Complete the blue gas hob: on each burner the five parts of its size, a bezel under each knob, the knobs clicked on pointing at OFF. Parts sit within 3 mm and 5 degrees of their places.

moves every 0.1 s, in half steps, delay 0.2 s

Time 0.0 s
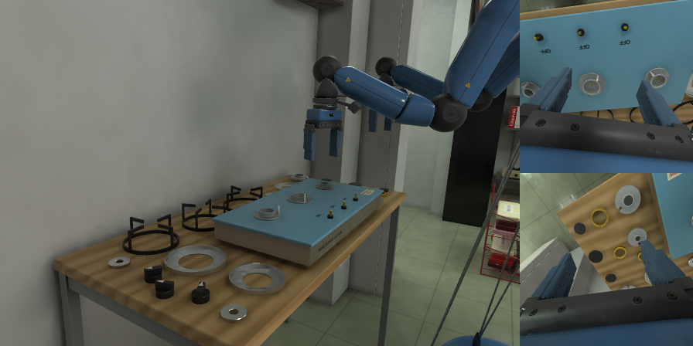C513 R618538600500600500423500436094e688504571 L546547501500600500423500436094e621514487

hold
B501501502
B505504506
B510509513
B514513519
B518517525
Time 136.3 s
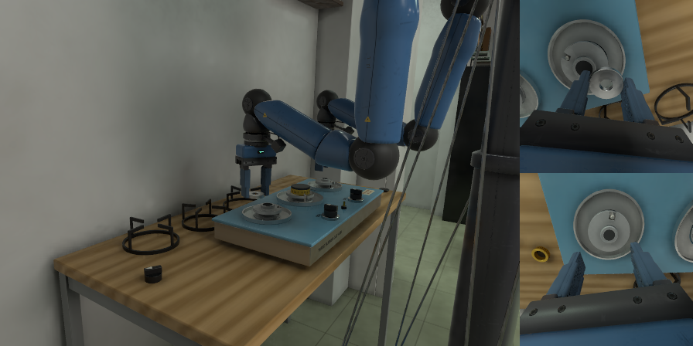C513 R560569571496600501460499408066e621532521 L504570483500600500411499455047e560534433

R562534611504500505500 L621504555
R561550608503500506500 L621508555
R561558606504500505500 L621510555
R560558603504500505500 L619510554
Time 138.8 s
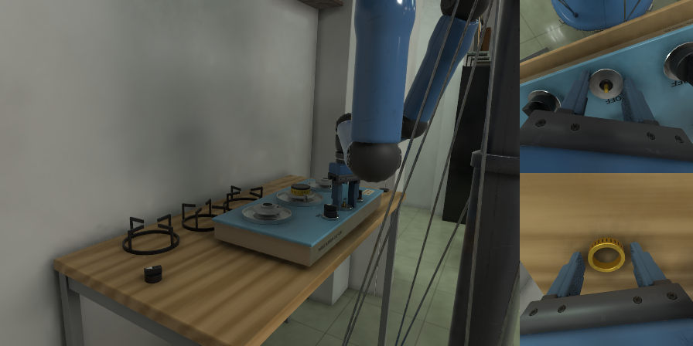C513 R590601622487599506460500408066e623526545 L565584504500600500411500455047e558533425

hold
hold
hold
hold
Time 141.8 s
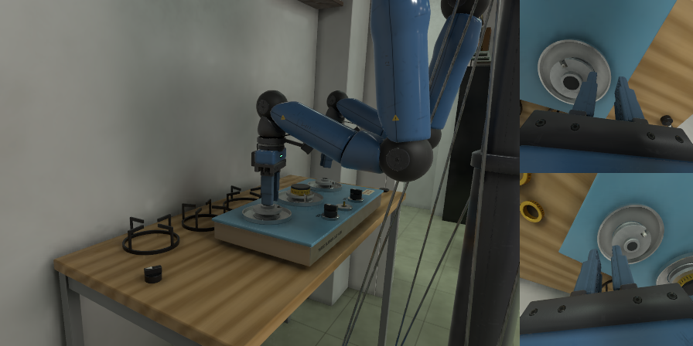C513 R564569577487599498518500402026e624532522 L508571468501600500466501406029e572532424

R561532608501546494500 L395528433499454502500
R562534604501544494500 L395532433497450501500
R554532593500536496500 L394532435497448501500
R546528579500528496500 L394534435499448502500
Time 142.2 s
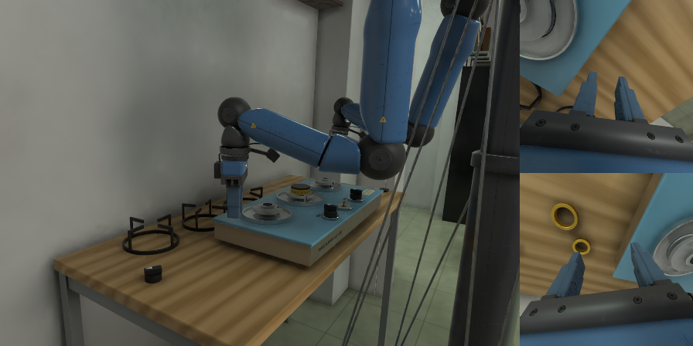C513 R577575600490600501487499401067e623530530 L487576455501600501497501400029e563534432

R533518554502518497500 L395534433499450502500
R518510532501508498500 L397534434499454502500
R508504514 L406530442499464502500
L422524451499474502500
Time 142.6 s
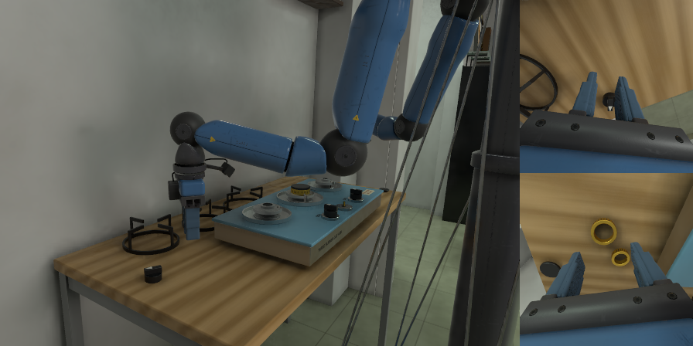C513 R586581615493600502469500405067e622527540 L464583440501600501534500406029e545533435

L446516466499484502500
L467508481499492502500
L486502492499496502500
hold
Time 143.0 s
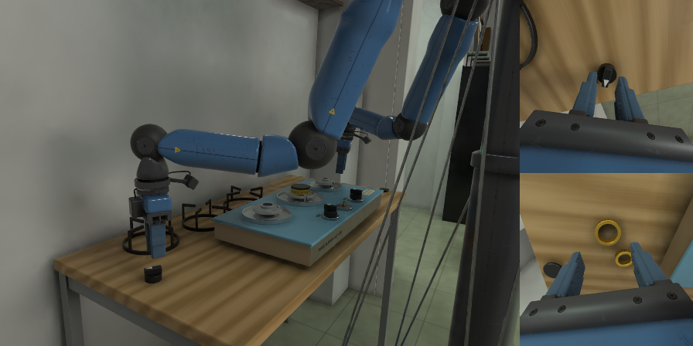C513 R586581616493600502469500405067e622527542 L449588431501600500550500413029e529529433

hold
hold
R499510497501498503500 L498500499
R500524496502496504500
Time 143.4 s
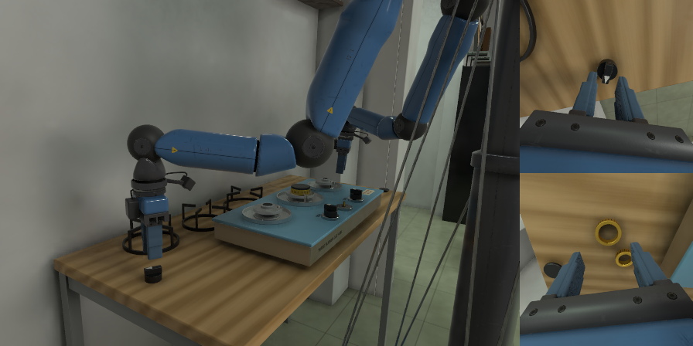C513 R587581616493600502469500405067e622527542 L448588430500600500551500414029e528528433

R501534494501494505500
R500538496501492505500
R501538498501492505500
R502538497501494505500
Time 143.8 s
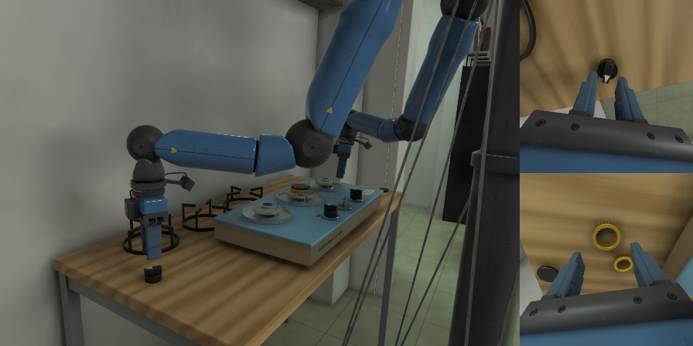C513 R586587615490599503472500404067e623527540 L448589430500600500551500414029e527528433

R500534496502496504500
R499528497
R500524500
R500522500
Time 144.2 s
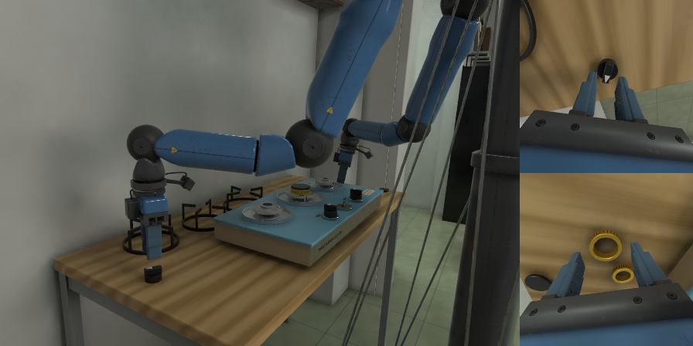C513 R587595615487599503476500403067e624528539 L448588430500600500551500414029e527528433

R500520500
R500516500
hold
hold
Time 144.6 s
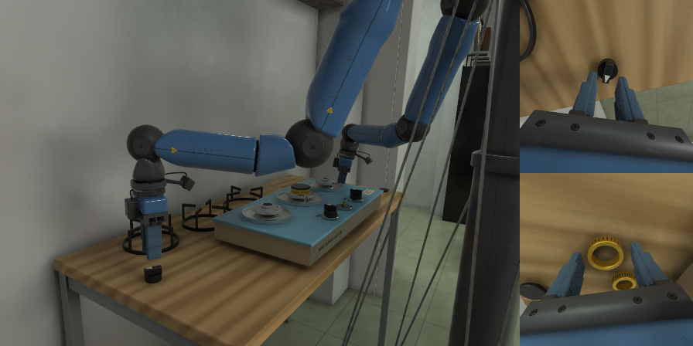C513 R586600615487599503476500403067e623528539 L448589430500600500551500414029e527528433

R502498501500500500473
hold
R500500500
hold
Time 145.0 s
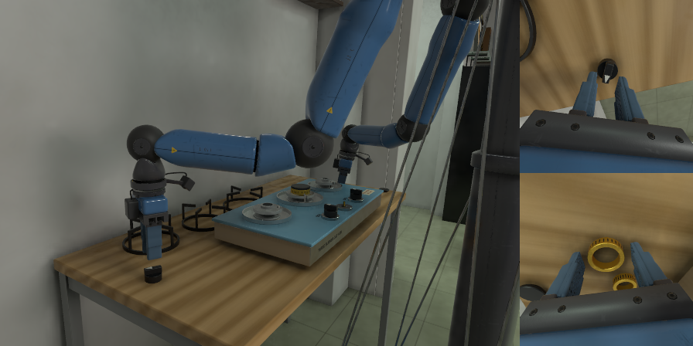C513 R587600615487599503476500403067e623528540 L448589430500600500551500414029e527528433

hold
hold
hold
hold
